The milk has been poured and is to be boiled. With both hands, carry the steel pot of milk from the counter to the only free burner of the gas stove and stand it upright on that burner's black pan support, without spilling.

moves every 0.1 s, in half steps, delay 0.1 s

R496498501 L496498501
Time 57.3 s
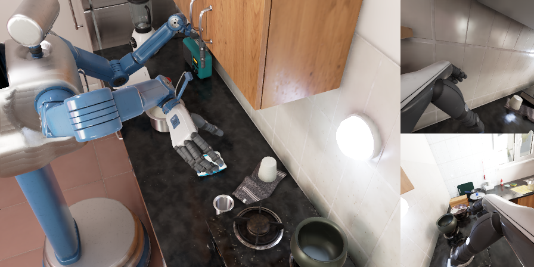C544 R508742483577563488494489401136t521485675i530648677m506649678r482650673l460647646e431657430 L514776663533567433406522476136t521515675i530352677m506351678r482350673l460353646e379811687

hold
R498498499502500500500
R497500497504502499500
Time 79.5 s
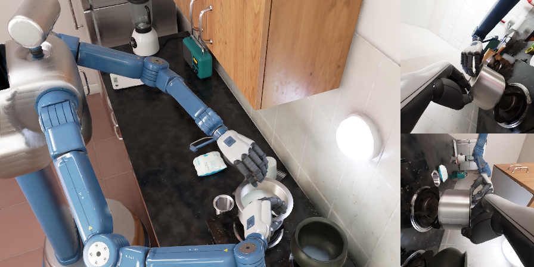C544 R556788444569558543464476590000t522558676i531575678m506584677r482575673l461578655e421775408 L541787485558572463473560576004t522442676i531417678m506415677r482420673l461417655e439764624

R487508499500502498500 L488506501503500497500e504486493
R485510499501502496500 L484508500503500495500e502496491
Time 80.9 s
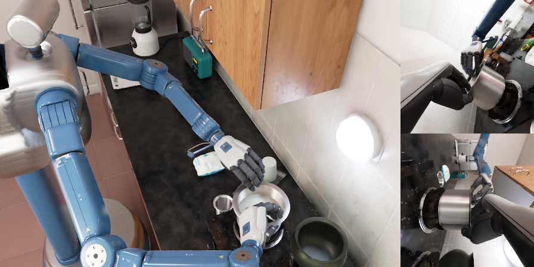C544 R554794443571555544464475590000t521558675i531575678m506584677r482575673l461578655e418780409 L539793484561571464476559577004t522441676i530417678m506415677r482420673l461417655e438768624

Rt500499500i500501500m500501500 Lt500501500i500499500m500499500
Rr500501500l500501500 Lr500499500l500499500
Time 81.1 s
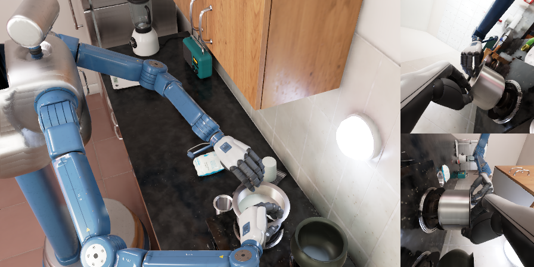C544 R554795443571555544464475590002t521557676i530575678m506585677r482575673l461578655e418780409 L539793484561571464476559577006t522442676i530416678m505415677r482420673l461417655e438768624

Rt500499500i500501500m500501500r500502500l500502500 Li500499500r500498500l500498500
Rr500502500l500502500 Lt500501500m500499501r500498500l500498500
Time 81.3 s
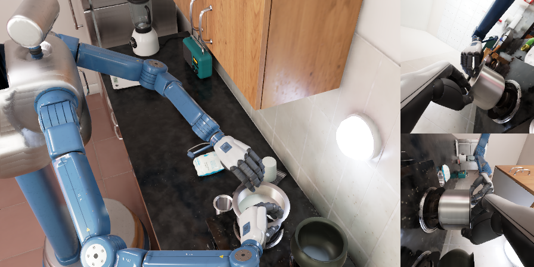C544 R554795443571555544464475590004t521556676i531577678m506586677r482576673l461578655e418780409 L539793484560571465475559577008t522443676i530415678m505414677r482419673l461417655e438768624

Rt500497500i500502500m500503500r500504500l500504500 Lt500503500i500498500m500496501r500496500l500496500
Rt500492500i500508499m500507500r500508500l500508500 Lt500510500i500493499m500492500r500492500l500492500
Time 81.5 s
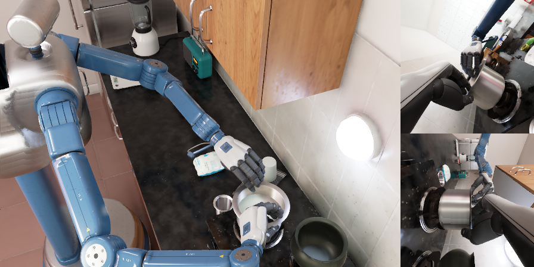C544 R554795444571555543464476590005t521556676i530578678m506587677r482577673l461580655e418780409 L539793484560572465475559577009t522444676i530414678m505413678r482418673l461415655e438767624

Rt500488501i500514500m500512501r500514500l500508500 L496498501t500515500i500488499m500489499r500489500l500489500
Rt500486501i500516500m500512501r500514500l499514500 Lt500516501i500489500m500489500r500489500l500489500
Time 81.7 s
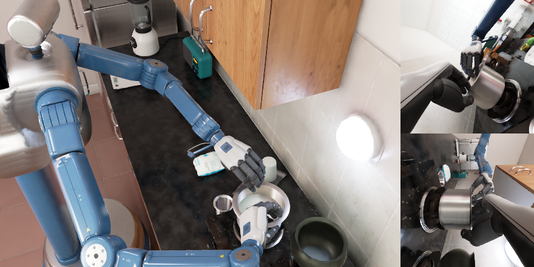C544 R554795443571555543464476590014t521551676i530582678m506591677r482583673l461585655e418780409 L539794484560572465475559577019t522449676i530410677m505408678r482413673l461410655e438767624

Rt500488501m500509501r500511500l500513500 L496496501i500494501m500494501
Ri499505500m500503500r500506500 Li500500501m500499501r500496500
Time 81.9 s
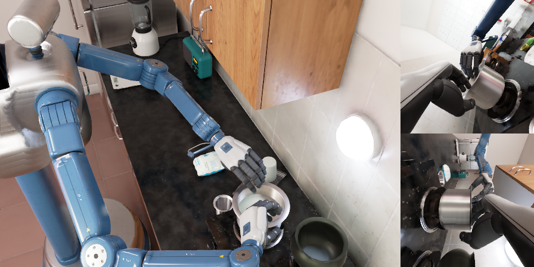C544 R554795443571555543464476590033t521542677i530593678m506600678r482592673l460593655e418780409 L539794484560572465475559577037t522460677i530402678m505400677r482405673l461403655e438767624

Rr500503500 Li500502500m500502500
Rm500498500 Li500502500m500503500l500499500
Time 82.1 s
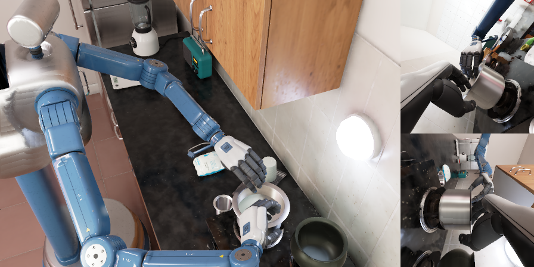C544 R554795443571555543464476590040t521538677i530595678m506602678r482596673l461599655e418780409 L539793484560572465475559577040t522462677i530402678m505400678r482403673l461401655e438767624

R496496501m500498500 L494496501m500503500
R494490499m500497500 L491490506
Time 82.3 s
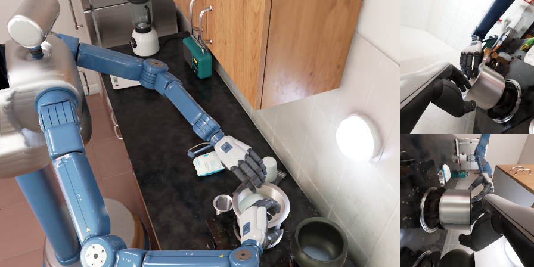C544 R554795443571555543464476590040t521537677i530596678m506600678r482597673l461599655e418780409 L539793484560572465475559577039t522463677i530403678m505402678r482403673l461401655e438767624

R491480496m500497500 L488482511
R484464492m500497500 L482466519
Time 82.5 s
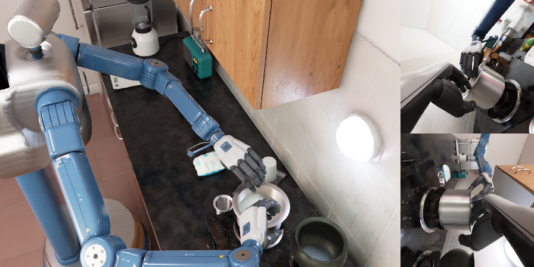C544 R554794443571555543464476590039t521537677i530596678m506599678r482597673l461599655e418780409 L539793485560572465475559577038t522463677i530404678m505403678r482403673l461400655e438767625

R476450487 L475454525e511464530
R468436485 L465442533e513448546
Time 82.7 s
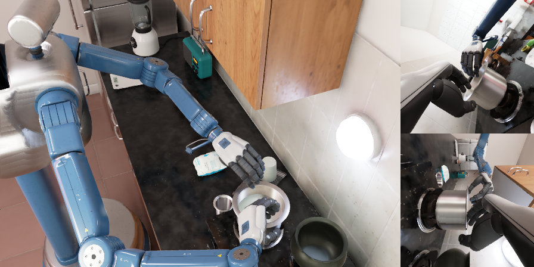C544 R552790442571555543464476590038t521537677i530596678m506597678r482597673l461599655e417779408 L537789487560572465475559577038t522463677i530404678m505404678r482403673l461400655e438767627

R458428488t500499500i500502500m500501500r500502500l500502500 L456436538t500501500i500499500m500499500r500499500l500499500e511442555
R447428492t500495500i500505500m500505500r500505500l500505500 L447436544t500505500i500496500m500496500r500496500l500496500e508446558
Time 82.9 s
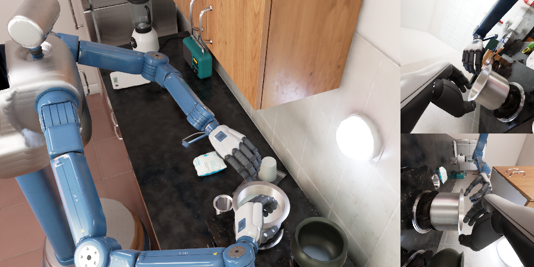C544 R549783440571555543465476590038t521537677i530596678m506596678r482597673l461599655e415777406 L533783491561571465475559577038t522463677i530404678m505404678r482403673l461400655e439763633

R438434501t500492500i500508500m500508500r500508500l500508500 L442440547t500508500i500492500m500492500r500492500l500492500e505440563
R430442509t500490500i500509500m500509500r500509500l500509500 L436446549t500510500i500491500m500491500r500491500l500490500e501450562
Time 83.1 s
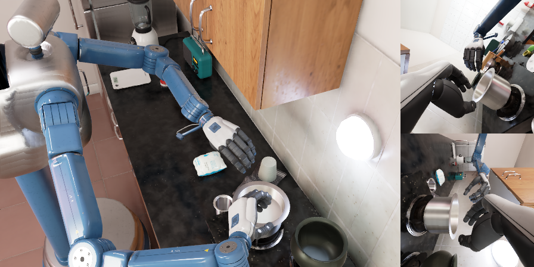C544 R543776439572555543465476590044t521534677i530599678m506600678r482600673l461603655e411776404 L528776495561571465475559577044t521466677i530401678m505401678r482400673l461398655e439758640

R423450515 L434454549e494464561
R420460519 L429464548r500497500l500497500
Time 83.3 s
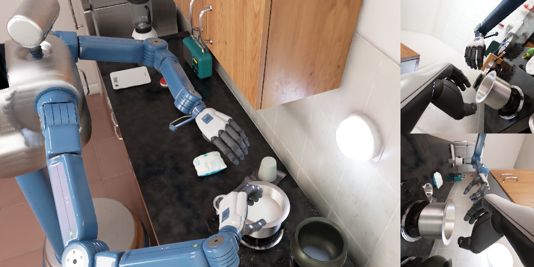C544 R536770440572555542465476591056t521528677i530605678m506605678r482606673l461609655e406778403 L521771501561571465475560576056t521472677i530395678m505395678r482394673l461391655e439754648

R423466523i500501500 L429466546
R431474521 L436474540
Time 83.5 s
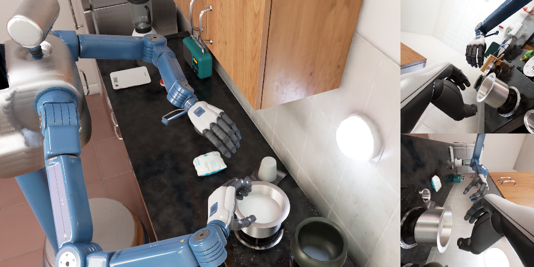C544 R527766442572555542465476591060t521526677i530607678m506607678r482608673l461610655e401781403 L514767506561571464475560576059t521474677i530393678m505393678r482393673l461389655e437753655

R443480518 L446482534
R458488514 L461488524
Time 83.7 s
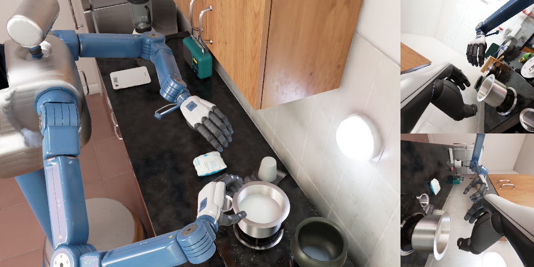C544 R520764444572555542465477591060t521525677i530607678m506607678r482608673l461610655e396784404 L507764510561571464475560576060t521474677i530393678m505393678r482392673l461389655e435753660

R474492511 L475492516
R487496507 L487496507
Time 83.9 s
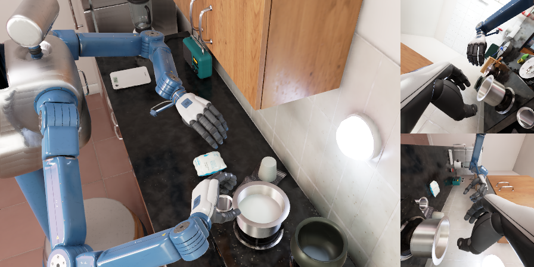C544 R517763445572555542465476591060t521525677i530607678m506607678r482608673l461610655e393786404 L504763512561571464475559577060t521474677i530393678m505393678r482392673l461389655e434753664

R495498503 L495498503
hold
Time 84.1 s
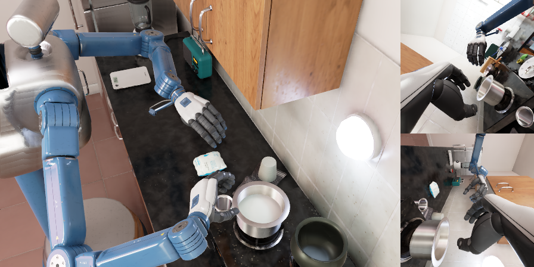C544 R516763446571555543465476590060t521525677i530607678m506607678r482608673l461610655e393787404 L503763513560571465475559577060t521474677i530393678m505393678r482392673l461389655e434753665

hold
hold
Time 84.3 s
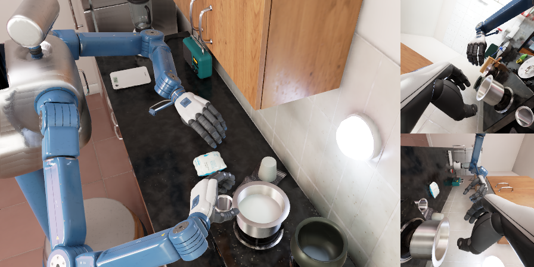C544 R516763445571555543464476590060t521525677i530607678m506607678r482608673l461610655e393786404 L503763513560572465475559577060t521474677i530393678m505393678r482392673l461389655e434753665

hold
R495496503 L497496503
R493496506 L495498505
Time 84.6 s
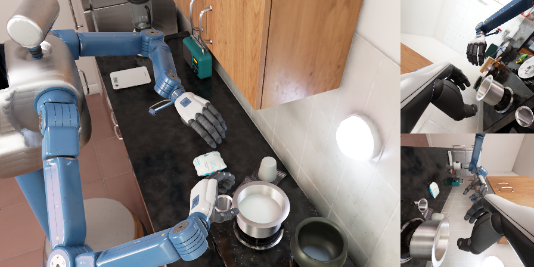C544 R516763446571555543464476590060t521525677i530607678m506607678r482608673l461610655e393786404 L503763513560572465475559577060t521474677i530393678m505393678r482392673l461389655e434752665

hold
R497498505
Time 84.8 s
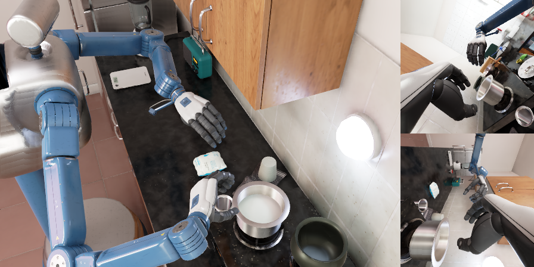C544 R516763446571555543464476590060t521525677i530607678m506607678r482608673l461610655e392787404 L503763513560572465475559577060t521474677i530393678m505393678r482392673l461389655e434752665

hold
hold
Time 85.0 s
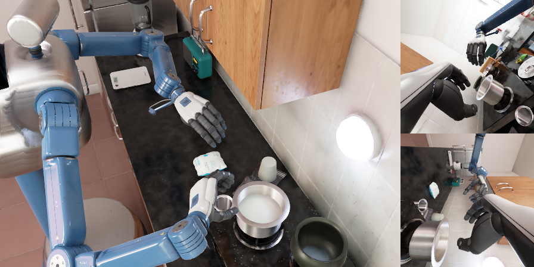C544 R516763446571555543464476590060t521525677i530607678m506607678r482608673l461610655e392787404 L503763513560572465475559577060t521474677i530393678m505393678r482392673l461389655e434753665

R496496501
hold
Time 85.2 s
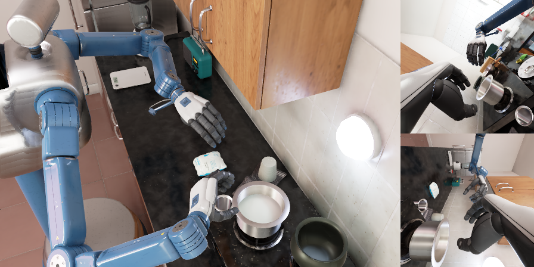C544 R516763446571555543464476590060t521525677i530607678m506607678r482608673l461610655e392787404 L503763513560572465475559577060t521474677i530393678m505393678r482392673l461389655e434753665

R496496501
hold
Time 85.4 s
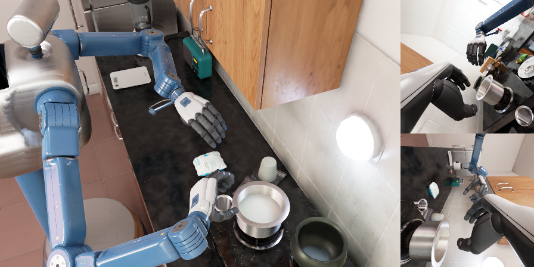C544 R516763446571555543464476590060t521525677i530607678m506607678r482608673l461610655e392787404 L503763513560572465475559577060t521474677i530393678m505393678r482392673l461389655e434753665

hold
hold
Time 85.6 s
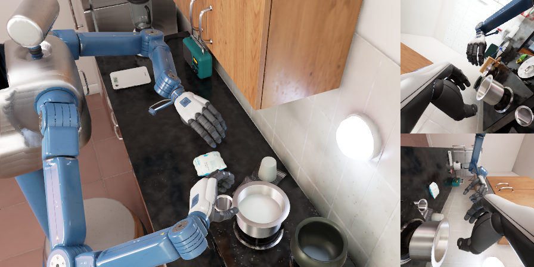C544 R516763446571555543464476590060t521525677i530607678m506607678r482608673l461610655e392787404 L503763513560572465475559577060t521474677i530393678m505393678r482392673l461389655e434753665

hold
hold
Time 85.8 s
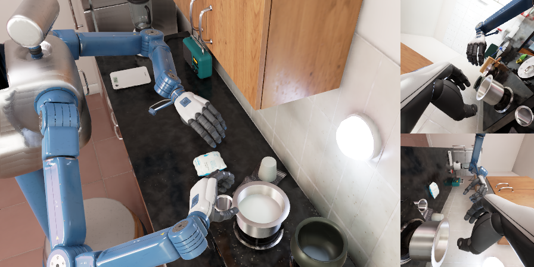C544 R516763446571555543464476590060t521525677i530607678m506607678r482608673l461610655e392787404 L503763513560572465475559577060t521474677i530393678m505393678r482392673l461389655e434753665

done
